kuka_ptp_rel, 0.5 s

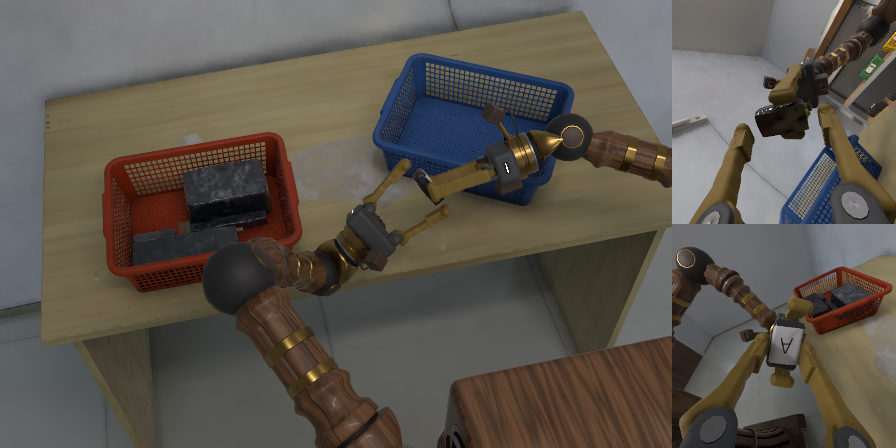R joints 91 31 99 94 140 37 -11, 488 67 237, -1 96 -28, 77 -16 -61, 35. L joints 119 28 22 104 90 -88 -30, 495 89 227, 22 -83 50, -59 -53 -61, 80. Torso joints 227. Camera -302 338 1239, 60 -8 -80, -19 -98 -4

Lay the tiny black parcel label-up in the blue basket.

R: PTP_REL {A1 2.72, A2 2.48, A3 -0.89, A4 -0.68, A5 0.28, A6 2.86, A7 3.07}
R: GRIP(27.0)
L: PTP_REL {A1 -0.20, A2 3.43, A3 -3.38, A4 0.45, A5 -3.45, A6 -1.37, A7 1.09}
L: GRIP(83.7)
